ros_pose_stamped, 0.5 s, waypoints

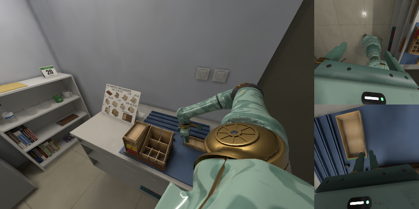R 222 -553 91, -24 -11 -97, -32 95 -3, 16. L 402 219 461, 0 0 -100, 0 -100 0, 110. Base. Head -51 33. Camera 95 -70 663, 52 -66 -54, -78 -62 0
right_pose: {position: {x: 0.2221, y: -0.5535, z: 0.0912}, orientation: {x: 0.160, y: -0.978, z: 0.036, w: 0.126}}
right_gripper: {position: 0.0164}
left_pose: {position: {x: 0.4021, y: 0.2186, z: 0.4609}, orientation: {x: 1.000, y: 0.000, z: -0.001, w: 0.000}}
left_gripper: {position: 0.1100}
base: {forward: 0.0000, left: 0.0000, turn_left: 0.000}
head: {pan: -0.898, tilt: 0.574}

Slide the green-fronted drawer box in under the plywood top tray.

right_pose: {position: {x: 0.2197, y: -0.5647, z: 0.0639}, orientation: {x: 0.128, y: -0.984, z: 0.019, w: 0.120}}
left_pose: {position: {x: 0.4022, y: 0.2189, z: 0.4608}, orientation: {x: 1.000, y: 0.000, z: -0.001, w: 0.000}}
